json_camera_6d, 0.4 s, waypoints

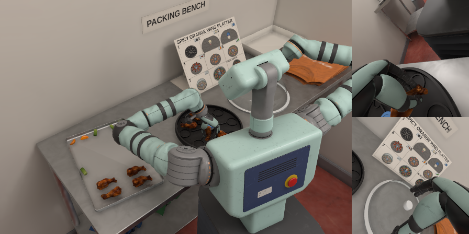R 398 -183 1385, 1 75 66, -42 -59 69, 81, tips 13 -10 103, 18 89 104, 3 90 105. L 137 78 1355, -8 76 65, -99 -11 0, 14, tips 13 -26 104, 17 -52 105, 3 -53 105. Base. Camera 1024, -1 -75 -66
{"right": {"position": [0.398, -0.183, 1.385], "rotation": [-0.908, 0.284, -0.307, -0.418, -0.595, 0.687], "gripper": 0.081, "thumb": [0.013, -0.010, 0.103], "index": [0.018, 0.089, 0.104], "middle": [0.003, 0.090, 0.105]}, "left": {"position": [0.137, 0.078, 1.355], "rotation": [-0.073, 0.645, -0.761, -0.994, -0.110, 0.002], "gripper": 0.014, "thumb": [0.013, -0.026, 0.104], "index": [0.017, -0.052, 0.105], "middle": [0.003, -0.053, 0.105]}, "base": [0.000, 0.000, 0.000]}

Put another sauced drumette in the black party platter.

{"right": {"position": [0.397, -0.183, 1.384], "rotation": [-0.908, 0.284, -0.308, -0.418, -0.595, 0.686], "gripper": 0.081, "thumb": [0.013, -0.010, 0.103], "index": [0.018, 0.089, 0.104], "middle": [0.003, 0.090, 0.105]}, "left": {"position": [0.145, 0.079, 1.360], "rotation": [-0.117, 0.649, -0.752, -0.990, -0.133, 0.039], "gripper": 0.000, "thumb": [0.013, -0.037, 0.101], "index": [0.017, -0.044, 0.102], "middle": [0.004, -0.048, 0.103]}, "base": [0.000, 0.000, 0.000]}
